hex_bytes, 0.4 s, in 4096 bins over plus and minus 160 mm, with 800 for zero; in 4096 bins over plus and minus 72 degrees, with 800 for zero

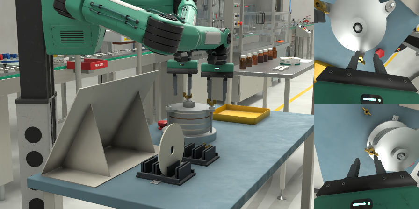R 211 321 1688, 0 100 0, -99 0 16, 39. L 93 321 1785, 0 100 0, -98 0 18, 40. Base. Camera 477, 0 20 98, 100 0 0

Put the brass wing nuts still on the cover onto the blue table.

8F68A87FA800800800A4E70D7567FB800800800A3F800800800
